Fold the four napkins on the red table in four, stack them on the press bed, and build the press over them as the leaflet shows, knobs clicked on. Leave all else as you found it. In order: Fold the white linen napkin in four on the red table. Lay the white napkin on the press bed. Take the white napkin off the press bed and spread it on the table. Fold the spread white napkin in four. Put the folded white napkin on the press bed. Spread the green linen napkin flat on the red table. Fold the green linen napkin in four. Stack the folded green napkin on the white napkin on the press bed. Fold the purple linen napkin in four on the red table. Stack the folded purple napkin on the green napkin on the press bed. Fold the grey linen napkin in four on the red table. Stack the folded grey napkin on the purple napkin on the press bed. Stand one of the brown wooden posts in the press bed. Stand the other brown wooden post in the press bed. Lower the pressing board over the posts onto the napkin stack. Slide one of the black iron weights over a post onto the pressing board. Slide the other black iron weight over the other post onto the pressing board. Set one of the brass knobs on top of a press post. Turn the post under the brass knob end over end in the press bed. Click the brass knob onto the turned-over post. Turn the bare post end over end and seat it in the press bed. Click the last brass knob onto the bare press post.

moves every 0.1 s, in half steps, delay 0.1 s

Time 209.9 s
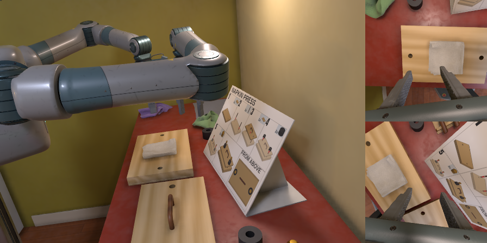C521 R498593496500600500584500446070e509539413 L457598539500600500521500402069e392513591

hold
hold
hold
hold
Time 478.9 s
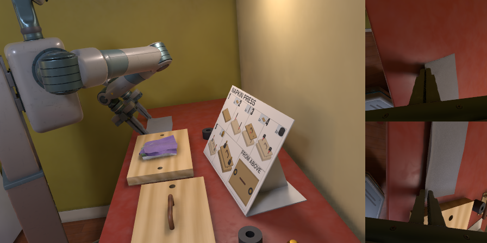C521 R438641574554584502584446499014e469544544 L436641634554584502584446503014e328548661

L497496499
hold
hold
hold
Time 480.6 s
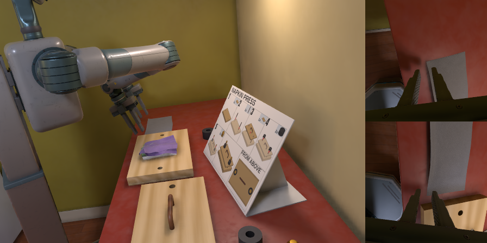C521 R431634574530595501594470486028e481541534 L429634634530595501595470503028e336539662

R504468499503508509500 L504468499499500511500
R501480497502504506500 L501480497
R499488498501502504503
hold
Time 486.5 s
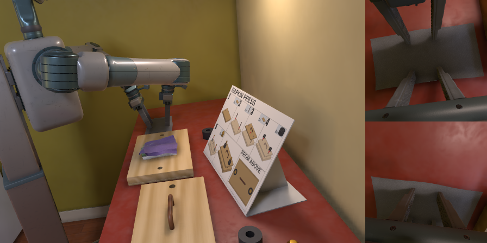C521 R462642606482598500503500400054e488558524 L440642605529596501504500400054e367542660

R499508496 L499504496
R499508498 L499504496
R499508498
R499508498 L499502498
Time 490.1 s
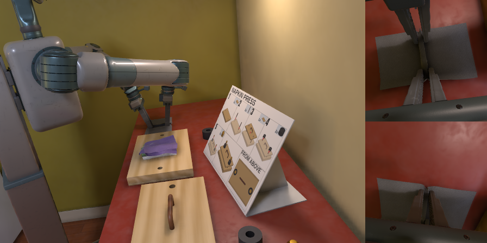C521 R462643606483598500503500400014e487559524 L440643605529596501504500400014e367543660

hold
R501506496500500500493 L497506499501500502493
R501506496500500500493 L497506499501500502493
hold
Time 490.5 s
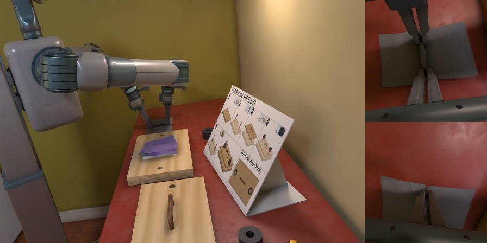C521 R462643606483598500503500400007e487559524 L440643605529596501504500400007e367543660

hold
hold
hold
hold
hold
hold
hold
hold
hold
hold
hold
hold
hold
hold
hold
R501508497
hold
R501506497
hold
hold
hold
hold
hold
hold
hold
hold
hold
hold
hold
hold
hold
hold
L497508499
hold
L497506499
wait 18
L497504499
R501504496 L497502499
R501502496 L497500499
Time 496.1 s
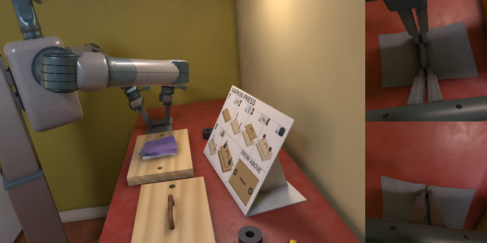C521 R462643606483598500504500400007e487559524 L440643605529596501504500400007e367543660

R501500496 L497498499
R501498497
R501496496 L497496497
hold
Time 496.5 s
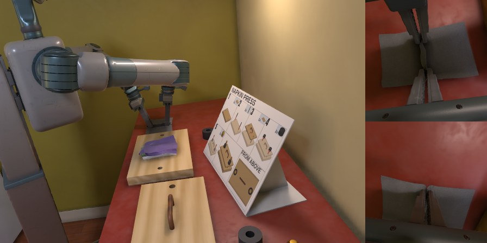C521 R462643606482598500504500400005e487558524 L440643605529596501504500400006e367543660

R501496496502502499495
hold
hold
hold
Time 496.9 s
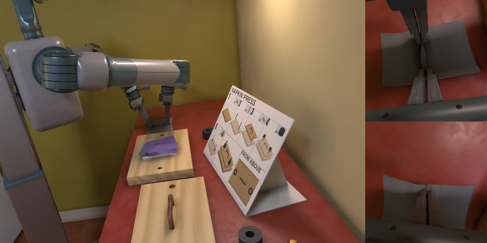C521 R462643606482598500503501400003e488558523 L440643605529596501504500400006e367543660

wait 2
R501496497 L499496496
R501494497 L499494496
R501492497 L499492498
R501492497 L499492498
R501492497 L497492499500500500495
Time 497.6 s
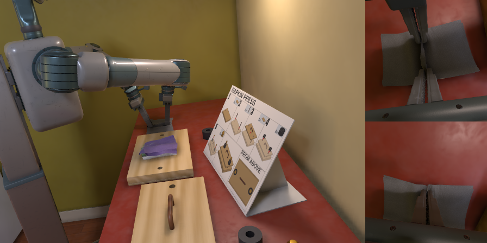C521 R462642606482598500503501400003e488558523 L440642605529596501504500400006e367542660

L497492497
R499494498
hold
R501496497 L499498498
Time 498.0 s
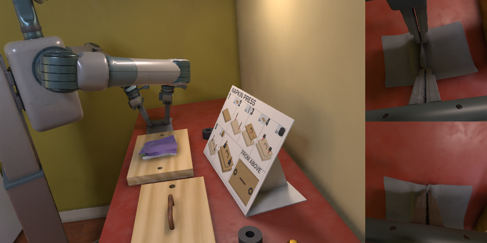C521 R462642606482598500503501400003e488558523 L440641605529596501503500400002e367542660

hold
hold
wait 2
R501486497499498498500 L499486498
R501474497 L497474499
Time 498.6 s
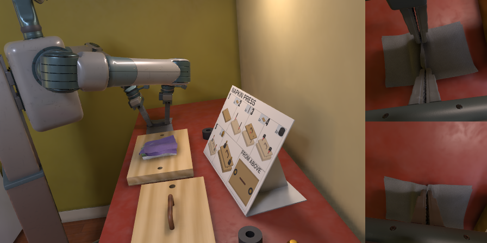C521 R462641606482598500503501400003e488557523 L440641605529596501504500400002e367542660

R499454498 L499456498
R499442496497500499500 L499446496
R501434496 L499438496
R501432496 L501434496
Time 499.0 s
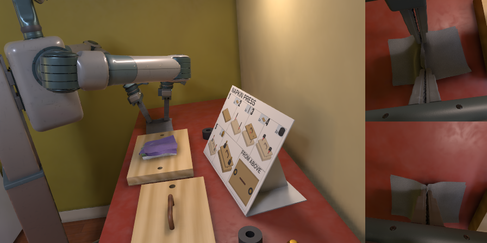C521 R462633606483599499503500400003e489552524 L440633605529596501504500400002e365537661

R504432492e505478502 L502434495e502456499
R507432491e511464496 L507434491
R513434487 L511434488
R516434484 L514434485
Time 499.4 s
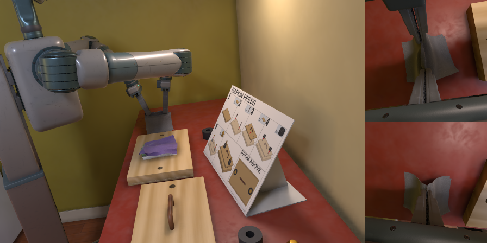C521 R463622605483599499503500400003e492546523 L441622604529596501504500400002e365530661

R518434483500498500500 L516434484
R519434483 L518436483e524456490
R524438483 L522438484
R526440485 L524440483
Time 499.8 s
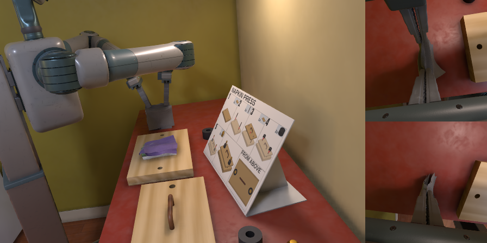C521 R466612603483599499504500400003e494540520 L444612602529596501504500400002e368523660

R528444484 L526444485
R526448485 L526450485
R523458488 L523460488
R519468489 L518468490
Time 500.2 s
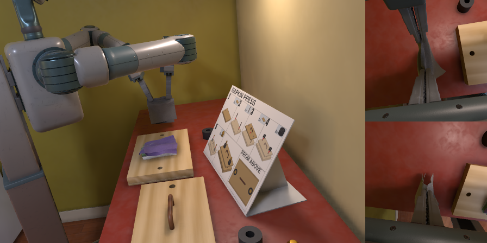C521 R471603601483599499504500400003e496535517 L449604600529596501504500400002e372518658

L510480492
hold
hold
hold
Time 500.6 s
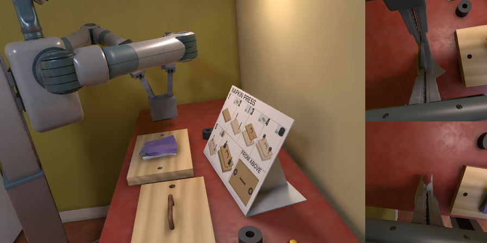C521 R472601600483599499504500400003e497534517 L450601600529596501504500400002e373516658

hold
hold
hold
hold
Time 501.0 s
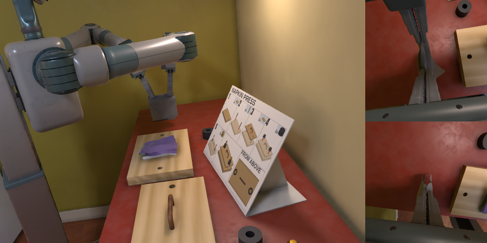C521 R472601600483599499504500400003e497534517 L450601600529596501504500400002e373516658

hold
hold
hold
hold
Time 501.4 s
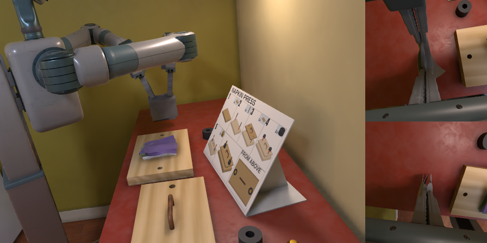C521 R472601600483599499504500400003e497534517 L450601600529596501504500400002e373516658

hold
hold
hold
hold
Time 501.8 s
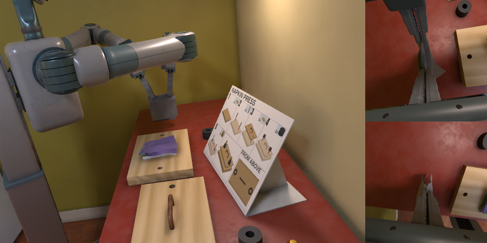C521 R472601600483599499504500400003e497534517 L450601600529596501504500400002e373516658

hold
hold
hold
hold
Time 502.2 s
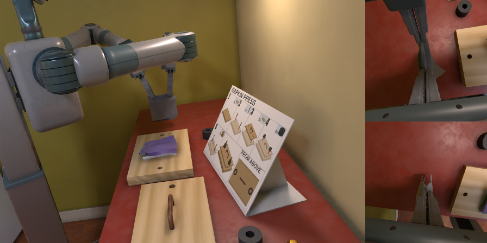C521 R472601600483599499504500400003e497534517 L450601600529596501504500400002e373516658

hold
R509506495 L507506496502502499500
R518514492 L516516492
R526522489500502500500 L524524490
R526524489 L524524490
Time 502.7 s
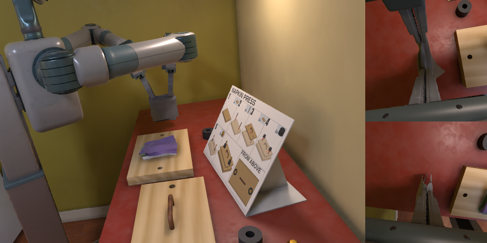C521 R474603600483599499504500400003e497535516 L452603599529596501503500400002e376518657

R518518492 L516516492
hold
L501502497
hold
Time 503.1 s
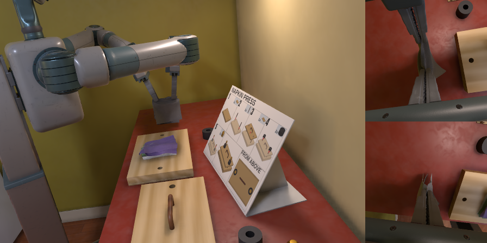C521 R477606599483598499503499400003e498536515 L455606598529596501503500400002e378519656

R501498497
hold
hold
hold
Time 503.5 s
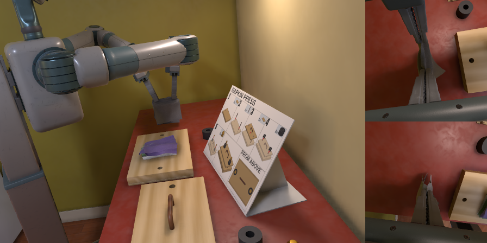C521 R477606599483598499503499400003e498537515 L455606599530596501503500400002e378519656

hold
hold
B497496500
B490488500
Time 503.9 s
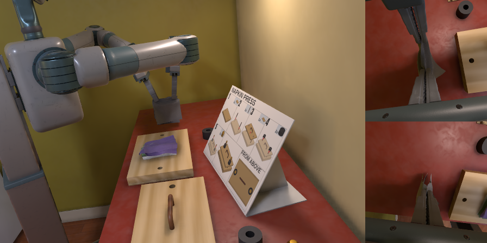C521 R477606599483598499503499400003e498537515 L455606599530596501503500400002e378519656

B481478500
B473468500
R498492488 B466460499
B462454499
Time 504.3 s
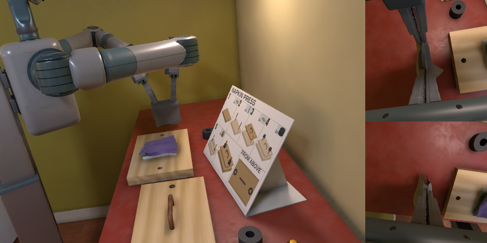C521 R475606586483598499503499400003e496536498 L453606585530596501503500400002e377519640

B460452499
L498500501 B461453500
B463456500
B468462500
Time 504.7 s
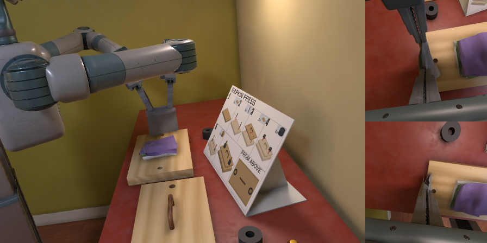C521 R472606559483598499503500400003e493537472 L450606558530596501502501400002e373519614

B474470499
B482479499
B491489500
hold
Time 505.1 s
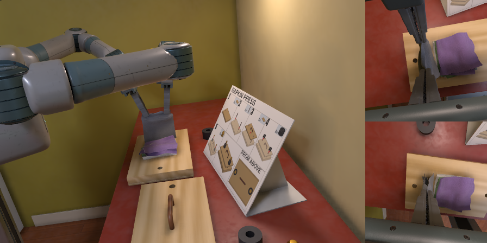C521 R470606543483598500503500400003e491537459 L448606542530596502502501400002e372519601

hold
hold
hold
hold
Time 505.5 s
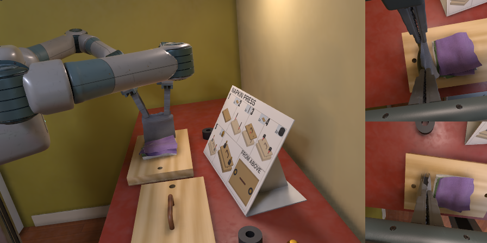C521 R470606545483598499503499400003e491536460 L448606544529596501502500400002e371519601

hold
hold
hold
hold
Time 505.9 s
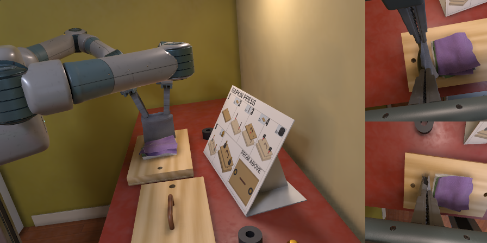C521 R470606543483598499503500400003e491537460 L448606543530596501502501400002e372519601

hold
hold
hold
R499498496
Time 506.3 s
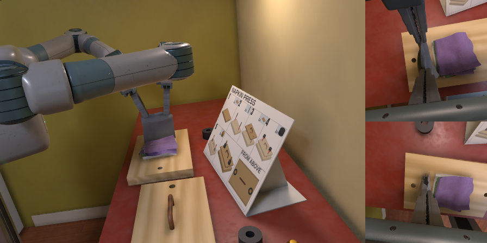C521 R470606544483598499503499400003e491536460 L448606543530596501503500400002e372519601

hold
hold
R499498492502500499500 L499498492502500499500
R500498481504500501500 L500498481504500501500
R502498468506500500500 L502498468506500500500
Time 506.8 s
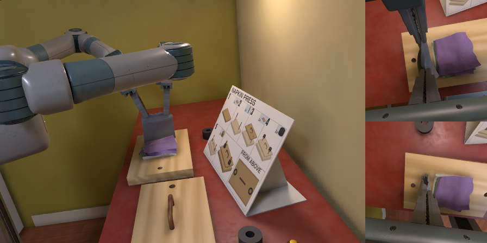C521 R470606543483599500503500400003e492537458 L448606543530595502503501400002e373519601

R501498455509500501500 L501498455509500501500
R501498449511500501500 L501500449511500501500
R501500447513500502500 L501500447511500501500
R501500447513500500500 L501500447511500501500
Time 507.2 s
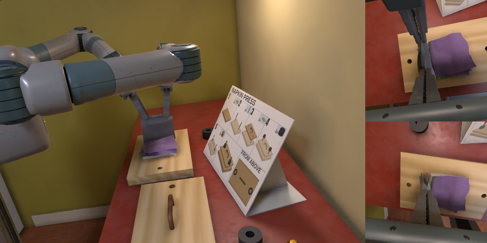C521 R470606536483598506503506400003e498538448 L449606535529595507503507400002e382518597

R501500449513500500500 L501500447511500501500
R502500451513500502500 L501502449513500502500
R502502451515498501500 L500502451515500501500
R503508453518498502500 L501506453519500500500e587490438
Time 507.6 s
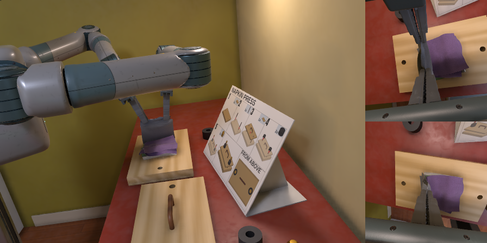C521 R471607528482598513503514401003e503539436 L449607527529595514503513401002e394518590

R501512455522500501500 L501510455522500501500e590492431
R501514460523500500500 L500514458523500500500
R500516462522500501500 L500518462523500500500
R500516468520500502500 L500516468520500502500
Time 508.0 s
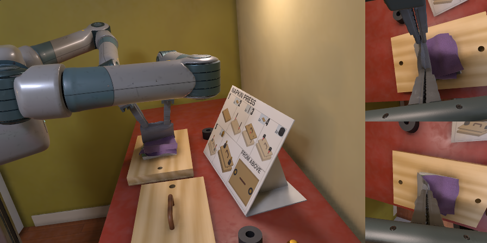C521 R471609521482595525503526404003e506544423 L449609520529592525503526403002e409517579

R500514475515500501500 L498514475515500501500
R499510484 L497510484
L497504492506500500500
R497500499502500499500
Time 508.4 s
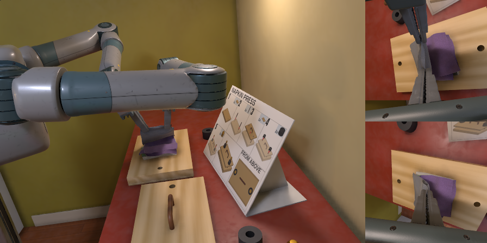C521 R471611517481593531503532405003e507547415 L450611517529590532503532405002e416518572

hold
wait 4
L496500501
R498498501
hold
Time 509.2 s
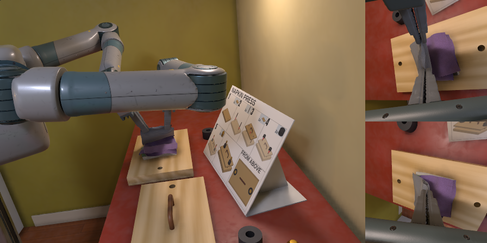C521 R471611518481593532503533406003e507547415 L450611517529590532503533406002e416518572

hold
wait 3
R498502494506500498500 L498502494504500501500
R499508490510500499500 L498506488509500501500
R500514481516500499500 L497514480515498501500
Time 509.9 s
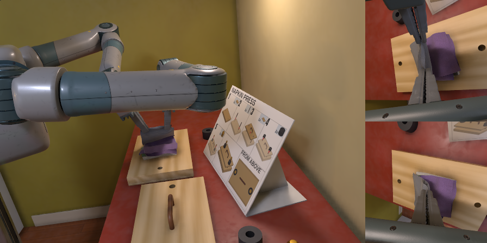C521 R471612517482592534503535406003e508548413 L450612517529590534503535406002e418519570

R500520475522500501500 L497520473522498501500
R501522472525500500500 L498524471523498500500
R500524470525500500500 L498524471526500502500
R501524472525500500500 L498524471526500502500
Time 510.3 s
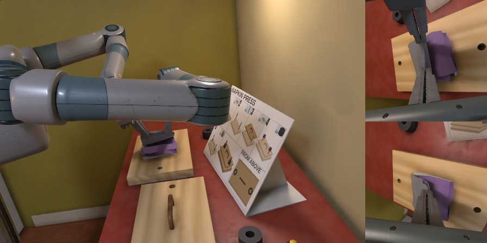C521 R472616513481587545503546411003e507554402 L450616512528585545503546411002e427522558

R499524473525500500500 L497524473526500502500
R497526473525500500500 L497524473525500500500
R498524475526500502500 L496524476525500500500
R499524477526500502500 L496524476523500500500
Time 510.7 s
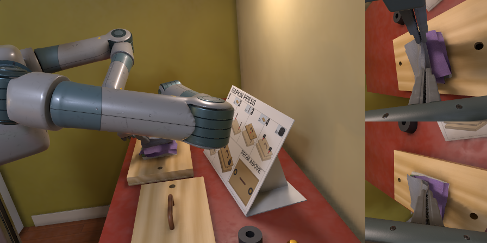C521 R472620509481580557503559419003e505561388 L450620508527578557503558419002e435528544

R499522479523502500500 L497522480523500500500
R499518484521502499500 L497518484520500502500
R498512488516500499500 L496514489515500501500
hold
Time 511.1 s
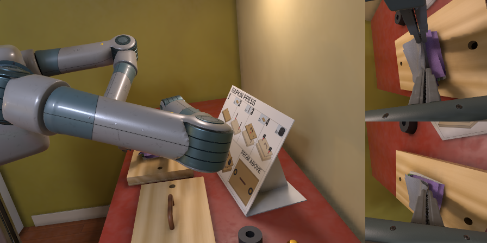C521 R472623505481572567502568427003e502566379 L450623505527570566502568426002e440533533

R497502499504500501500 L497502497504500501500
L497500499502500499500
R498498501
hold
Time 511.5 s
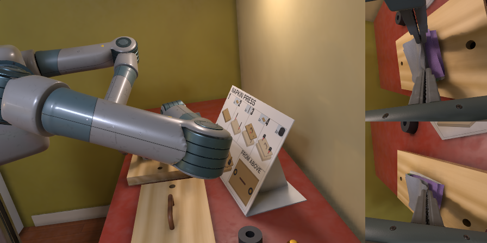C521 R472624505481571568502569428003e501567377 L450624504527569567502569428002e440534531

hold
hold
R498496501500500500512 L496496501500500500512
L497494503
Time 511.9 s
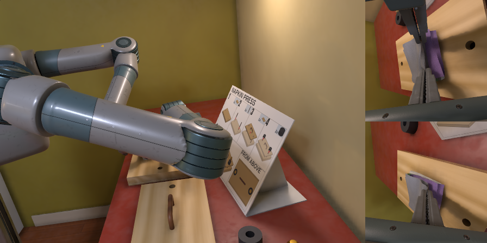C521 R472624505480571568502569428014e501567377 L450624504527569567502569428008e440534531

R498496501
L496496501502500499500
hold
hold
